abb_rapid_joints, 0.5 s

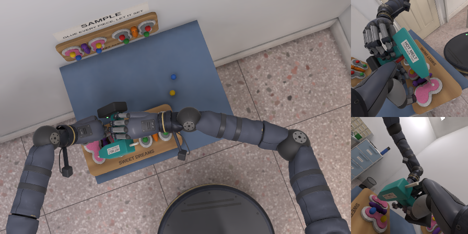R joints 63 1 -76 78 111 -21 -63, 476 291 910, 16 71 -68, -15 70 69, 22, tips 15 26 125, 21 64 125, 4 63 125, -12 61 122, -29 60 109. L joints 93 76 -105 93 126 -62 -73, 473 367 837, 0 0 -100, -22 97 0, 12, tips 17 -27 106, 17 -66 107, 7 -44 74, -10 -40 66, -21 -39 59. Torso joints 600. Base. Camera 318 136 2164, 14 -2 -99, -13 -99 0
T_ROB_R: MoveAbsJ [62.7,0.9,-76.4,78.1,110.5,-20.6,-63.1], vmax, fine, tool0;
T_ROB_R: g_MoveTo 22.0;
T_ROB_R: Set_thumb [15.3,26.3,124.5];
T_ROB_R: Set_index [21.4,63.7,125.2];
T_ROB_R: Set_middle [4.0,62.8,124.8];
T_ROB_R: Set_ring [-12.3,61.3,121.6];
T_ROB_R: Set_little [-28.7,60.1,108.6];
T_ROB_L: MoveAbsJ [92.6,75.9,-105.0,92.9,126.2,-62.5,-73.0], vmax, fine, tool0;
T_ROB_L: g_MoveTo 12.5;
T_ROB_L: Set_thumb [17.0,-27.3,106.3];
T_ROB_L: Set_index [17.4,-66.0,107.5];
T_ROB_L: Set_middle [6.7,-43.5,74.4];
T_ROB_L: Set_ring [-9.5,-40.3,66.0];
T_ROB_L: Set_little [-21.1,-39.1,59.3];
Set_torso [599.7];
Set_base [0.0,0.0,0.0];

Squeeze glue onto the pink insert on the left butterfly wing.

T_ROB_R: MoveAbsJ [66.6,12.9,-76.4,90.7,111.3,-21.1,-57.4], vmax, fine, tool0;
T_ROB_R: g_MoveTo 6.9;
T_ROB_R: Set_thumb [13.7,59.6,111.5];
T_ROB_R: Set_index [20.2,47.9,119.5];
T_ROB_R: Set_middle [4.4,55.1,121.3];
T_ROB_R: Set_ring [-11.1,56.8,120.0];
T_ROB_R: Set_little [-27.7,59.1,108.6];
T_ROB_L: MoveAbsJ [92.6,72.0,-104.1,91.4,125.9,-61.9,-70.6], vmax, fine, tool0;
T_ROB_L: g_MoveTo 13.5;
T_ROB_L: Set_thumb [16.9,-27.3,106.3];
T_ROB_L: Set_index [17.0,-67.1,107.7];
T_ROB_L: Set_middle [6.7,-43.6,74.5];
T_ROB_L: Set_ring [-9.5,-40.4,66.2];
T_ROB_L: Set_little [-21.0,-39.1,59.3];
Set_torso [598.1];
